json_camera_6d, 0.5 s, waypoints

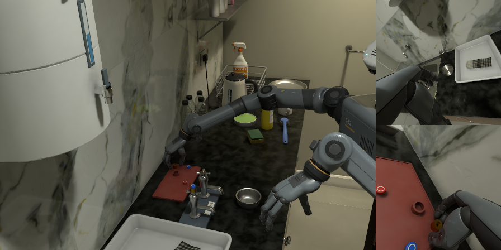R -58 184 1849, 6 89 46, -96 18 -23, 31, tips 17 23 123, 26 71 124, 6 71 125, -13 40 66. L 255 232 1021, 5 89 46, 98 -13 14, 96, tips 17 13 122, 29 -106 123, 6 -107 125, -18 -107 121. Base. Camera 1895, -5 -89 -46
{"right": {"position": [-0.058, 0.184, 1.849], "rotation": [0.281, 0.424, -0.861, -0.958, 0.176, -0.226], "gripper": 0.031, "thumb": [0.017, 0.023, 0.123], "index": [0.026, 0.071, 0.124], "middle": [0.006, 0.071, 0.125], "ring": [-0.013, 0.040, 0.066]}, "left": {"position": [0.255, 0.232, 1.021], "rotation": [-0.189, -0.441, 0.877, 0.981, -0.133, 0.144], "gripper": 0.096, "thumb": [0.017, 0.013, 0.122], "index": [0.029, -0.106, 0.123], "middle": [0.006, -0.107, 0.125], "ring": [-0.018, -0.107, 0.121]}, "base": [0.000, 0.000, 0.000]}

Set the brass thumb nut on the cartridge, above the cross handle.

{"right": {"position": [-0.058, 0.184, 1.850], "rotation": [0.281, 0.424, -0.861, -0.958, 0.176, -0.225], "gripper": 0.017, "thumb": [0.017, 0.027, 0.123], "index": [0.025, 0.062, 0.125], "middle": [0.006, 0.061, 0.125], "ring": [-0.013, 0.040, 0.066]}, "left": {"position": [0.255, 0.232, 1.021], "rotation": [-0.188, -0.441, 0.877, 0.981, -0.133, 0.144], "gripper": 0.096, "thumb": [0.017, 0.013, 0.122], "index": [0.029, -0.106, 0.123], "middle": [0.006, -0.107, 0.125], "ring": [-0.018, -0.107, 0.121]}, "base": [0.000, 0.000, 0.000]}
